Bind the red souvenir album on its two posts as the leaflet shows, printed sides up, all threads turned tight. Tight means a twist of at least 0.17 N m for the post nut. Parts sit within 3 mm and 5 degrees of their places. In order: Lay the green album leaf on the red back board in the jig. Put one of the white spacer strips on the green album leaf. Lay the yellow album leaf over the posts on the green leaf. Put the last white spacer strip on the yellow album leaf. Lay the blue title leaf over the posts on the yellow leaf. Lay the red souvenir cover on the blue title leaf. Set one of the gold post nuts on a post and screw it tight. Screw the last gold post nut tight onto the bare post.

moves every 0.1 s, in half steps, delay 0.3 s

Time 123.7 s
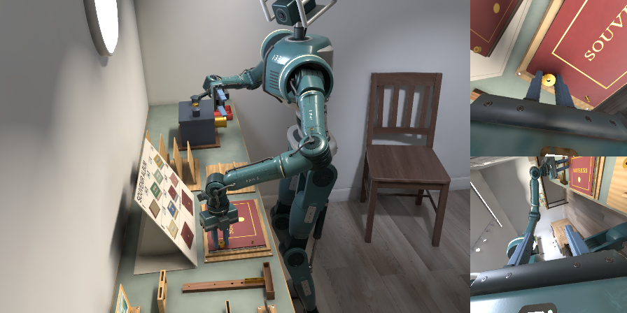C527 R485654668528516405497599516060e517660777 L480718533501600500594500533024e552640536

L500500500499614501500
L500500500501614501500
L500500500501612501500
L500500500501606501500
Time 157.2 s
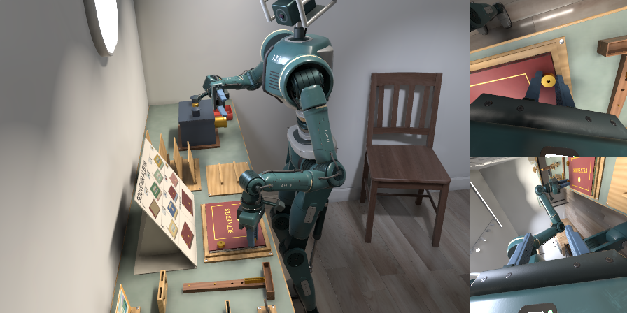C527 R485654668528516405497599516060e517660777 L505719536500600500458500409025e571679571

L500500500499614501500
L500500500499612501500
L501500501500612500500
L501500501500614500500
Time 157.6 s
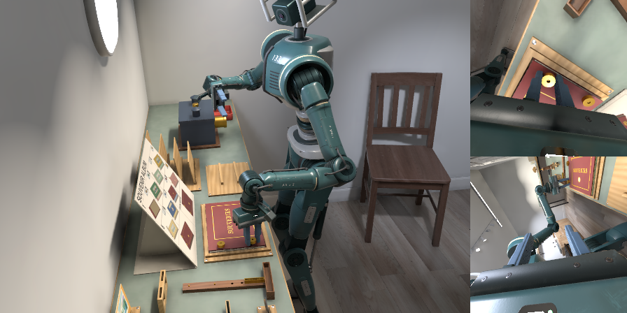C527 R485654668528516405497599516060e517660777 L505719536500600500405500468024e576671560

L501500501500614500500
L501500501500612500500e502446462
L501500501500612500500
L500500500500612500500
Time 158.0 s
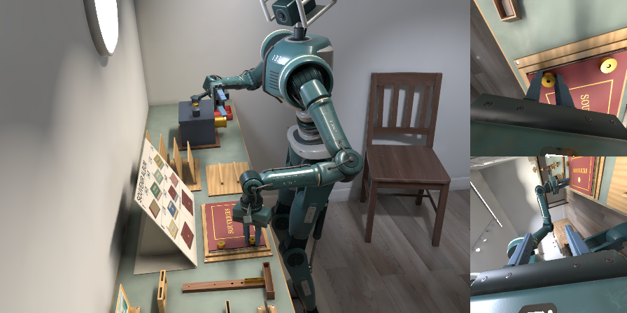C527 R485654668528516405497599516060e517660777 L505719536500600500413500549024e579661552

L500500500499612501500
L500500500499612501500
L500500500500614500500
L500500500500614500500
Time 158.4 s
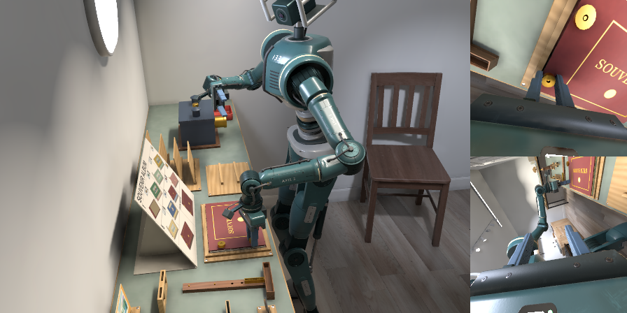C527 R485654668528516405497599516060e517660777 L505719536500600501477500597024e578650544

L500500500499612501500
L500500500499612501500
L500500500499612501500
L500500500500612500500
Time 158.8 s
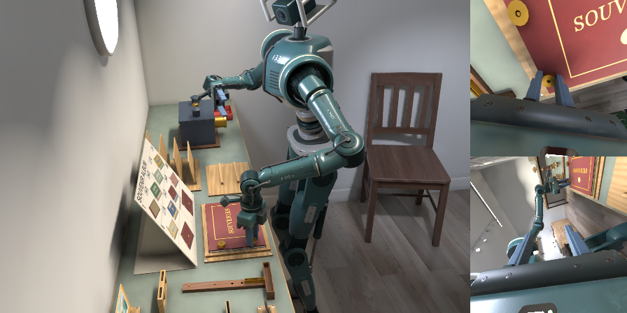C527 R485654668528516405497599516060e517660777 L505719536500600501557499582024e577641539

L499500499500614500500
L499500499499614501500
L499500499499612501500
L499500499499612501500
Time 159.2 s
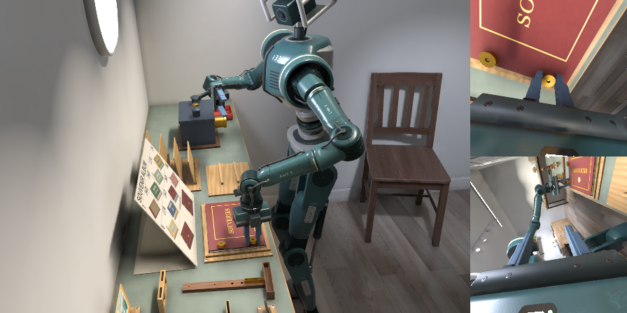C527 R485654668528516405497599516060e517660777 L505719536500600500599500514024e574634536

L497500500501612501500
L499500501501614501500
L499500501501614501500
L499500501500606503500e490482496
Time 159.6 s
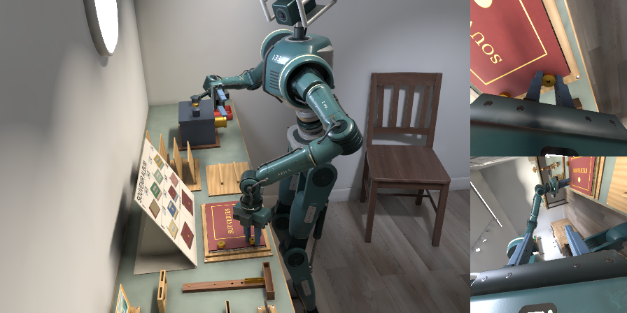C527 R485654668528516405497599516060e517660777 L505719536500600500577499436024e571628534

L499500501501566501500
L499500501500524500500
hold
hold
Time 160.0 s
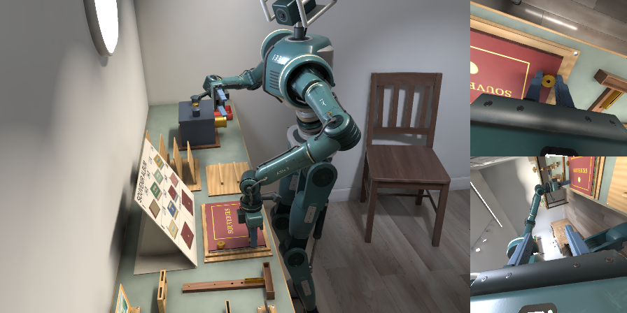C527 R485654668528516405497599516060e517660777 L505719536500600499510499400024e569624533

L499500501501484501510
L499500501501462501508
L499500501500430500500
L500500500499404499500
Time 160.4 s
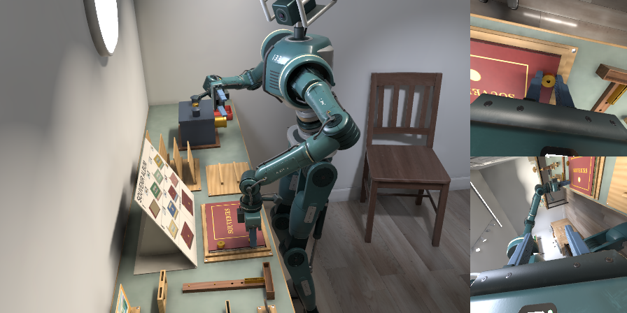C527 R485654668528516405497599516060e517660777 L505719536500600500506500400024e568623533

L501500501499390499500
L501500501501386499500
L500500500500386500500
L501500499500386500500e511518506
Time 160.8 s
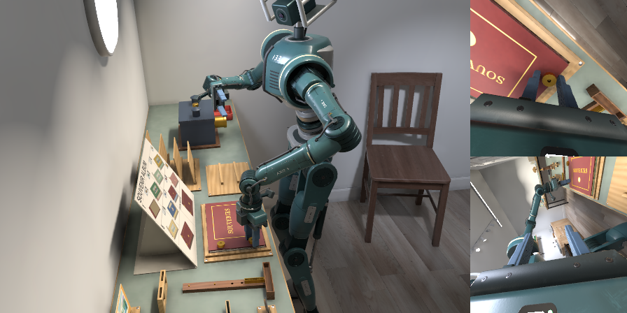C527 R485654668528516405497599516060e517660777 L505719536500600499559500419032e569625533

L501500499500386500500
L500500500501388499500
L499500499501388499500
L499500499499388499500
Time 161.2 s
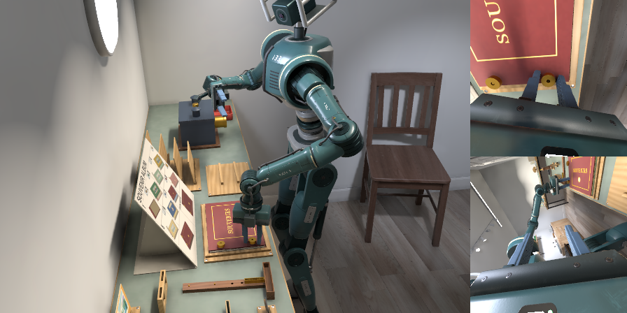C527 R485654668528516405497599516060e517660777 L505719536500600500599500490032e572630535

L500500500499386499500
L500500500500386500500
L500500500500386500500
L500500500500388500500
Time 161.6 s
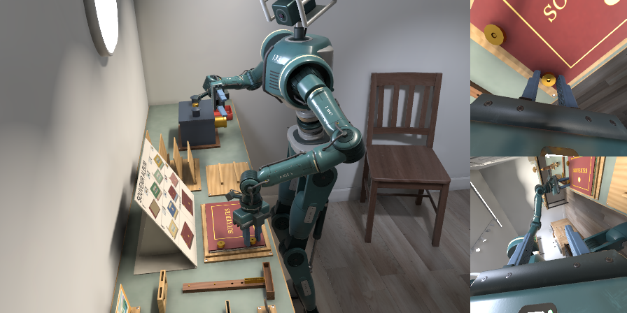C527 R485654668528516405497599516060e517660777 L505719536500600500575500566032e575636537

L500500500501388499500
L501500499501388499500
L500500497500386500500
L500500500500386500500
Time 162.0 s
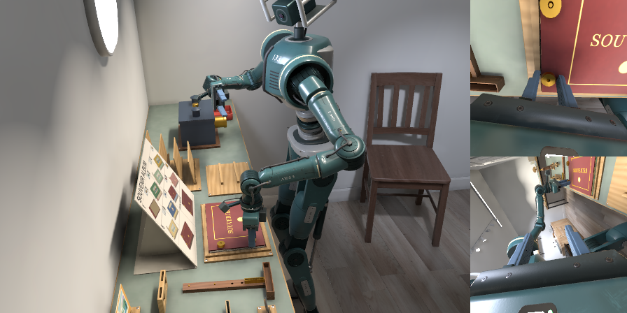C527 R485654668528516405497599516060e517660777 L505719536500600500501500600032e578644541

L500500500500388500500
L500500500500388500500
L500500500500386500500
L500500500500386500500
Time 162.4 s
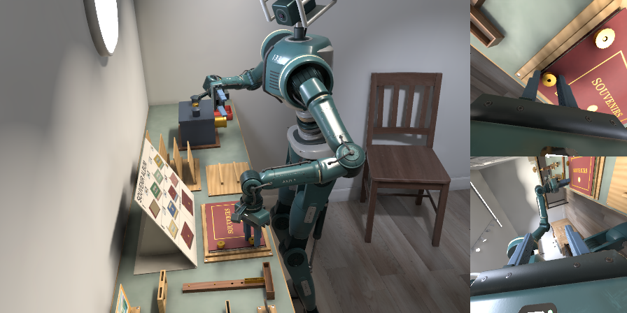C527 R485654668528516405497599516060e517660777 L505719536500600500426499567032e579654547

L500500497500388500500
L500500497501388499500
L500500500501388499500
L500500500500388500500
